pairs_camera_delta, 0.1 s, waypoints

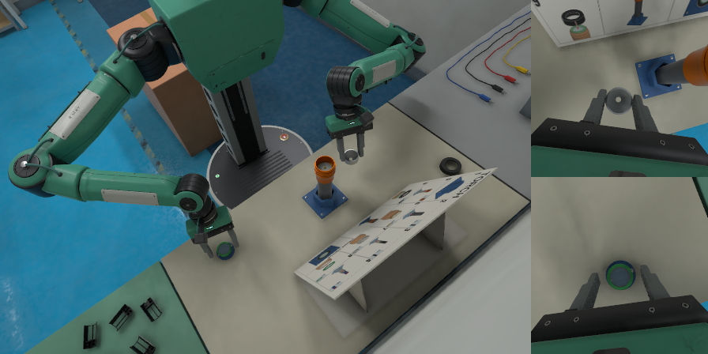R -117 193 901, 27 75 60, -92 38 -6, 65. L 239 -64 914, 22 81 55, -97 25 2, 41. Base. Camera 868, -15 -53 -84

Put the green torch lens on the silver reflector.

R: position x=+0 y=+2 z=+1 rotation rx=+0.0 ry=-0.5 rz=-0.5 grip=-3 | L: position x=-46 y=-34 z=-44 rotation rx=+0.6 ry=+0.7 rz=+1.2 grip=-8 | base forward=+0 left=+0 turn_left=+0.0
